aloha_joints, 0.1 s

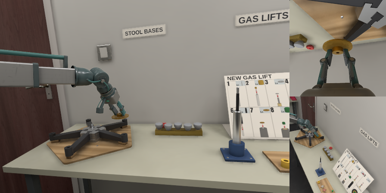R joints 71 83 103 101 19 -53 -35, 358 -713 121, 41 -39 -82, 69 73 0, 33. Torso joints 662. Base. Camera -498 -563 343, 93 -32 -17, -33 -94 -7
[1.240, 1.446, 0.103, 0.101, 0.334, -0.923, -0.618, 0.34, 0.662, 0.000, 0.000, 0.000]

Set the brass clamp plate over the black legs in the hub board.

[1.236, 1.440, 0.078, 0.076, 0.445, -0.999, -0.860, 0.00, 0.662, 0.000, 0.000, 0.000]
